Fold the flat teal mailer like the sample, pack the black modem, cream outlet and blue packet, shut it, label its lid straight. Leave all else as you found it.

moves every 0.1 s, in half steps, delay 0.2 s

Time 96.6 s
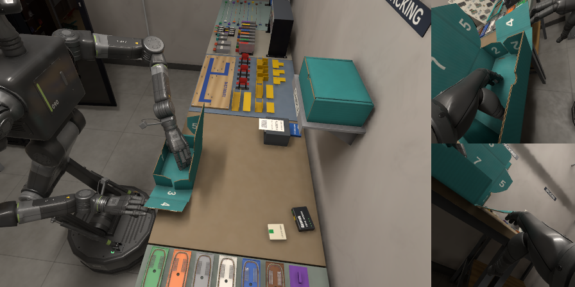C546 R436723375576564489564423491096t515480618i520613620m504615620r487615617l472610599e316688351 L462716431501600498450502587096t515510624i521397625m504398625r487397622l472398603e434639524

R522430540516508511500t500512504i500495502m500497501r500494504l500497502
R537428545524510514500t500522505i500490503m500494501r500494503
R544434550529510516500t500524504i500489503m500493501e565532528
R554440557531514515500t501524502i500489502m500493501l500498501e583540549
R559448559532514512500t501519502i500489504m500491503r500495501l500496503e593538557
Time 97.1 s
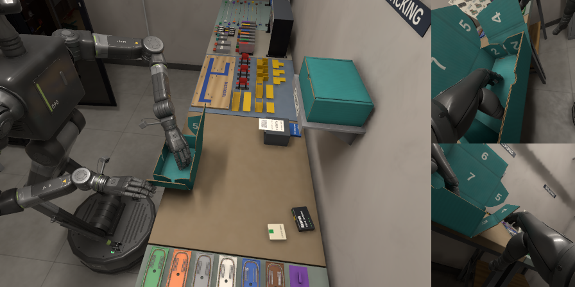C546 R440706386570571493568431477094t515497624i520603623m504609622r488608621l472606601e321694361 L462716431501600498450503587096t515509624i521397625m504398626r487397622l472398603e434639524

R549464551523496503500t500515502i500490504m500492503r500494501l500496503e571518512 L500516504
R533482536513472494500t499482499i501503500r500492500l500494503
R521496523507454495500t504475498i502509498m500500501r500496500l500497502
R515502515503450501500t505482498i502508498m500499500r500499500l500499501 Lm501499500
R511504510496454511500t501494499i501502499r500499500 Lt501499500
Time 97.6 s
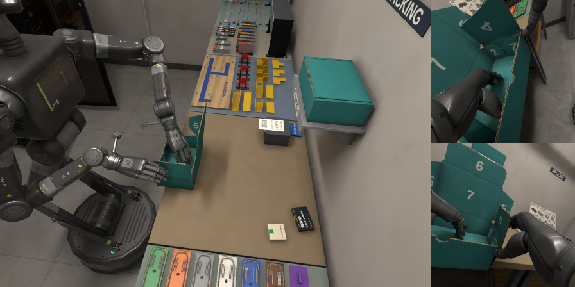C546 R450696399566574512573439469075t513506626i520594627m504598626r488600622l473598606e336697359 L463716432501600498450503586096t515508624i521397625m503397626r487397622l472398603e434639525

R510504513491462519500t500502500i501499500r500497500l500498501
R510508517481472526500t500504501r500496500l500498501
R510510517471480533500t500513501i501494501m500497500r500495500l500496502e597462453 Lm502499501
R508514518461488539500t500524501i501488502m500494500e607474485
R506514515456492539500t501525500i501486502m500493500r500497500e605484510 Lt502498500m502499501
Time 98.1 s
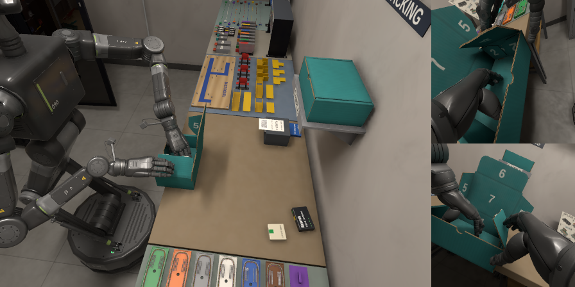C546 R452698403549584524586450500085t515498625i520598625m504597625r488596622l472596606e355686337 L463716432502600498450502586096t514509624i521397625m503397625r487397622l472398603e434639525

R501512506470482526500t501526496i501482500m500490499 Lt502497500m502499501
R500506496486470513500t502523495i500485499r500496500l500497501 Lt502496501m502499501
R500504485496464506500t501515497i500494499m500494500r500497500
R501500482500460504500t501517495i500489497m500483499r500494500l500494501
R505502482500452504500t499509497i500492498m500485499r500489500l500490501 Lt501498500m502502501
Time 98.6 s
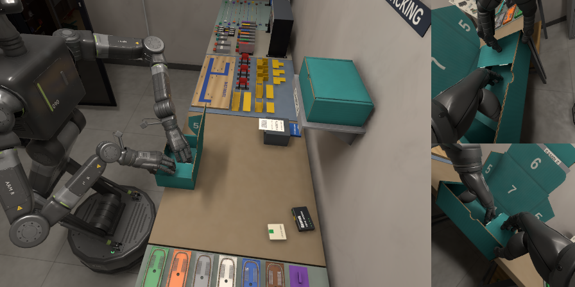C546 R451701404527596507592473526046t517523624i521578626m504588625r488591622l472592608e369679332 L463716432501600498450502586096t516507624i521397625m504395625r487397622l472398603e434638524

R509502481498442505500t497504498i500496499m500488499r500488500
R517502479496438506500t496497500i500504501m500496500r500495500 Lt500498500m502503501
R526504480496440506500t495493501i500505501r500497500l500498500 Lm502505501
R533506485499442503500t494486502i500510501m500505501r500503500l500503500
R534508492500440500500t493492501i500504500m500501501r500499500l500499500 Lt499500500m502506501
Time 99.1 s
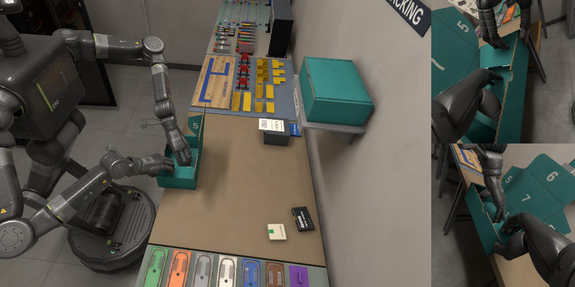C546 R452701401517597515571478567035t521525623i521573625m504577624r488579622l472581609e376662320 L463716431501600499449502586094t517505624i521397625m504394625r487397622l472398603e434638524

R533508496502440499500t491494500r500499500 Lt498501500m502506501
R529506500502442499500t491500500m500498501 Lm501507501
R517506503502462499500t498505499i500498500m500500501r500496500l500497500 Lt498500500
Rt501501500i501500500m500499500r499500500l500500499
R501502502m500499500r500501500l500501500 Lm500504502
